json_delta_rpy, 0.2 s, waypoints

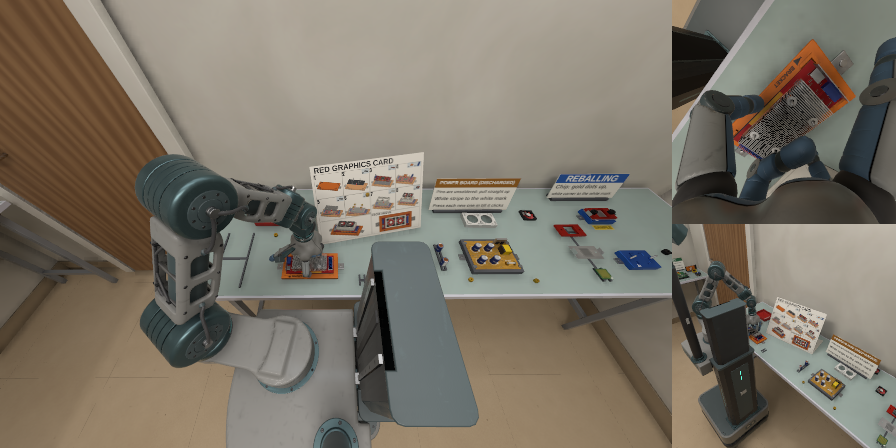R 34 -298 44, -1 -1 -100, 1 -100 1, 74, tips 0 -48 157, 127 0 135, 0 45 158, 23 0 99. Base. Head -90 52. Camera -60 88 747, 0 -62 -79, -100 0 0

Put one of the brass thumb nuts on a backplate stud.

{"arm": {"position": {"x": 0.0, "y": 0.1, "z": 0.2}, "grip": 0.45, "thumb": {"thumb_x": 0.0, "thumb_y": 2.3, "thumb_z": 0.0}, "index": {"index_x": 0.1, "index_y": 0.0, "index_z": -0.1}, "middle": {"middle_x": 0.0, "middle_y": 0.9, "middle_z": -0.1}, "ring": {"ring_x": -0.1, "ring_y": 0.0, "ring_z": 0.4}}, "base": {"forward": 0.2, "left": 0.0, "turn_left": 0.0}}
